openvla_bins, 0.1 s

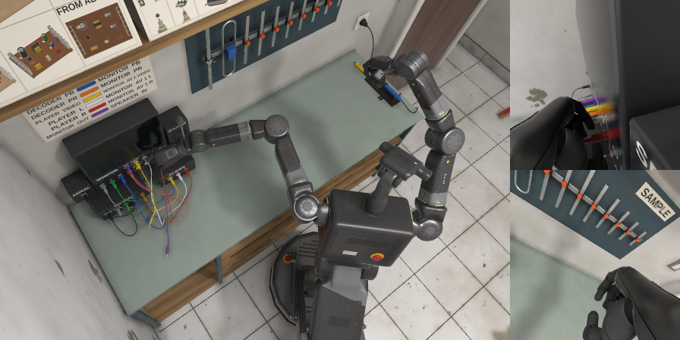R 414 -318 1390, -6 44 89, -40 -83 39, 8, tips 18 31 106, 18 64 108, 7 43 74, -10 40 66, -22 39 60. L -406 -54 1580, -56 13 82, 72 -42 55, 11, tips 17 -29 106, 17 -66 108, 7 -44 74, -10 -40 66, -21 -39 60. Base. Camera 1604, 6 -44 -89

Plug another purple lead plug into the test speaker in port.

128 128 128 128 128 128 22 128 128 128 128 128 128 128 128 128 128 128 128 128 128 128 134 131 119 128 128 128 30 128 128 128 128 128 128 128 128 128 128 128 128 128 128 128 128 128 128
